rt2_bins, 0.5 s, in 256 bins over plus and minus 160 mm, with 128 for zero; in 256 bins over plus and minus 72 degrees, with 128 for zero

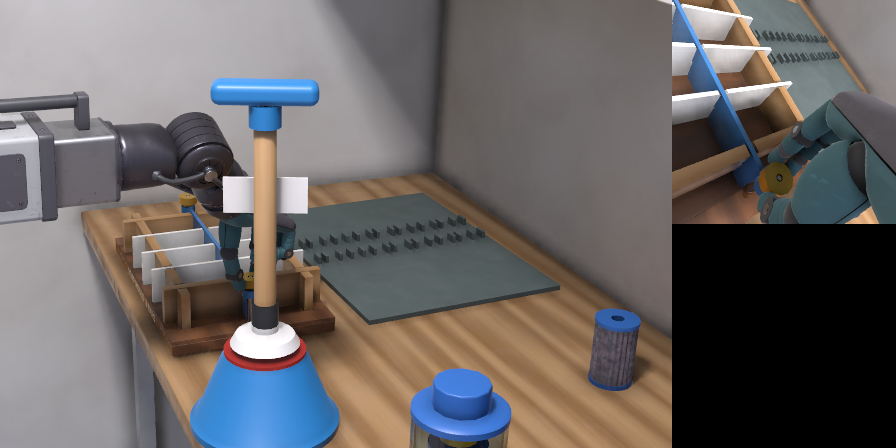R 656 147 90, -1 1 -100, 82 57 0, 22, tips 15 28 122, 24 65 123, 6 65 124, -9 31 79, -18 32 70. Base. Camera 329 -1124 683, 30 88 -37, 95 -32 2

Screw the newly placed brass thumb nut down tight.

0 128 128 128 128 128 66 242 130 146 122 127 122 127 127 119 125 128 127 124 129 127 123 128 128 128
